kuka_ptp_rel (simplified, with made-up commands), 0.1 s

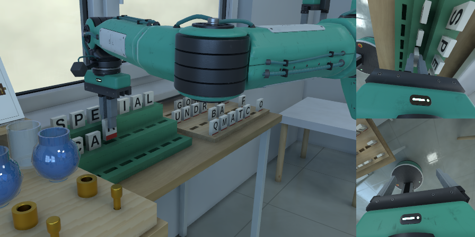R joints 115 53 -90 117 -67 101 -114, 467 -236 266, 0 0 -100, 0 -100 0, 110. L joints 86 90 -85 98 90 -91 -69, 460 619 85, 0 0 -100, 97 23 0, 11. Torso joints 476. Base. Camera -266 1002 369, 73 -60 -32, -63 -78 2

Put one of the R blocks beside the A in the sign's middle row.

L: PTP_REL {A1 0.05, A2 0.05, A3 0.06, A4 -0.09, A5 0.02, A6 -0.10, A7 -0.13}
L: GRIP(0.0)
